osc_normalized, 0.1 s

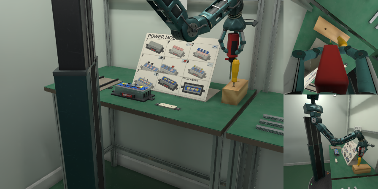R 516 314 1030, 0 1 -100, -49 -87 -1, 40, tips 0 -30 151, 26 15 151, -21 12 150. Base. Camera 138 -1014 1303, -3 94 -34, 100 2 -1

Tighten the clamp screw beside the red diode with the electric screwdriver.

[-0.126, -0.071, 0.003, -0.006, 0.006, 0.026, 0.67, 0.000, 0.000, 0.000, 0.000, 0.000, 0.000, 0.000, 0.000, 0.000, 0.000, 0.000, 0.000]
